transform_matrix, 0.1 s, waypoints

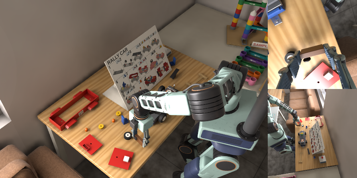R 347 154 54, 0 0 -100, -84 55 0, 61. Base. Camera 192 845 1138, 18 -66 -73, -96 -28 1
matrix: -0.550 -0.835 0.004 0.347 -0.835 0.550 0.000 0.154 -0.002 -0.003 -1.000 0.054; gripper: 0.061
base: 0.000 0.000 0.000

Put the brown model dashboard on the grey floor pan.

matrix: -0.550 -0.835 0.002 0.333 -0.835 0.550 0.000 0.083 -0.001 -0.001 -1.000 0.120; gripper: 0.056
